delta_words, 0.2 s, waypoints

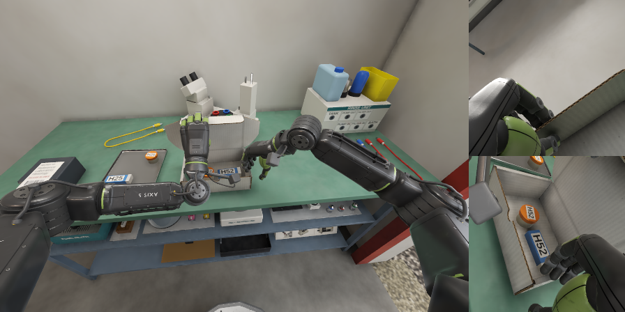R 66 430 391, -3 100 -1, -77 -2 63, 39, tips 15 20 124, 21 74 125, 4 75 125, -12 75 122, -27 77 109. L -95 295 478, -8 12 99, -3 99 -12, 4, tips 16 -36 124, 22 -56 126, 4 -55 125, -13 -53 123, -27 -55 109. Base. Camera 516, 0 68 74, 100 0 0

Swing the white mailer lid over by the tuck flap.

R right 9 up 18 tipnear 1 cw 6 tipleft 8 open 1t500500500i500500500m500500500r500500500l500500500 L left 7 up 11 near 18 tipnear 1 cw 1 tipright 5 open 6t500506500i500493499m500493500r501492500l500493500 B500500500
